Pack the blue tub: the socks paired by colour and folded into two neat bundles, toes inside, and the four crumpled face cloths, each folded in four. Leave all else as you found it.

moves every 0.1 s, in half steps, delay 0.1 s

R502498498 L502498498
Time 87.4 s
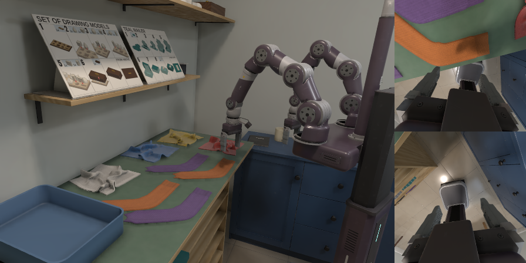C517 R636622614501600499576500565094e651497602 L548622580500600500575500566094e575506553

B502503503
B507509510
B514518520
R494500498 L494502498 B520528530
B526537538
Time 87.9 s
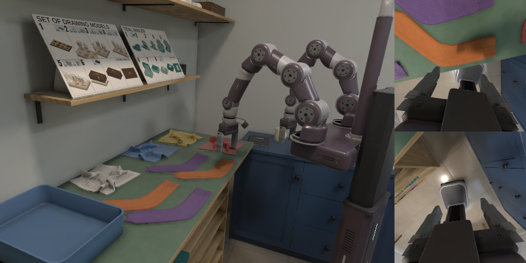C517 R623622612500600499572500570094e638498601 L537622573499600500571500570094e565506547

B531543545
B534548551
B535551554
B536553556
B536553556
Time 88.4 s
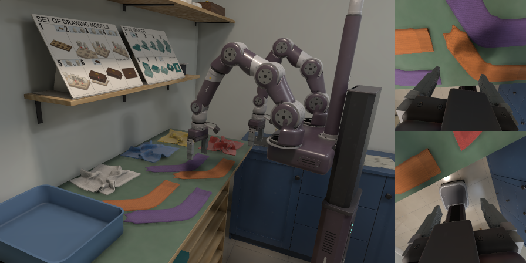C517 R575622598501600499557500582094e593497590 L499622542500600500557500582094e532506523

B535551554
B533548550
B530542544
B525535537
B519527529
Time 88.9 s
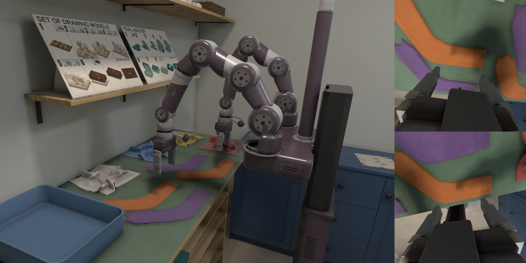C517 R534622576501600500541499591094e554497572 L469622507500600501541499591094e506506495

B513518520
B506508510
hold
hold
hold
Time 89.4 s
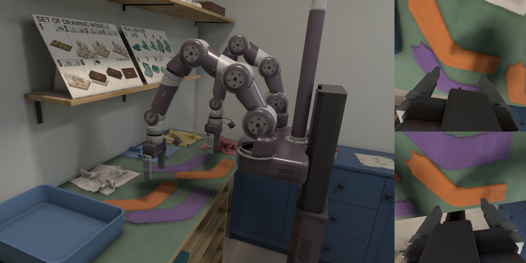C517 R528622571501600500538500593094e547497567 L466622500500600500537500593094e502506489

hold
hold
hold
hold
hold
